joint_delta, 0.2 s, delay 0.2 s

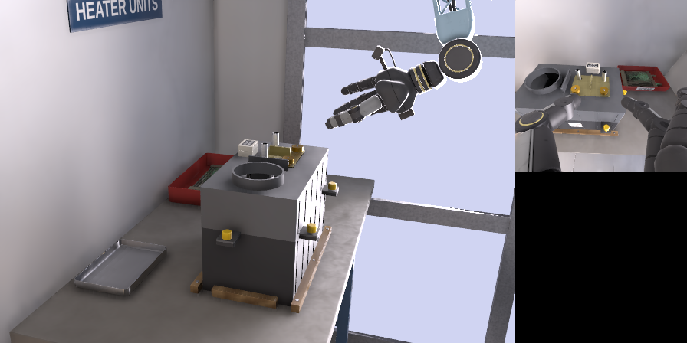R joints 33 60 19 137 5 -76 73, 648 -172 342, 81 -30 -50, -35 -94 0, 71, tips 0 -48 174, 30 124 157, 0 46 177, -30 125 157. Torso joints 785. Base. Camera 904 1001 651, -6 -93 -35, -100 6 2

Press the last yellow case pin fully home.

done
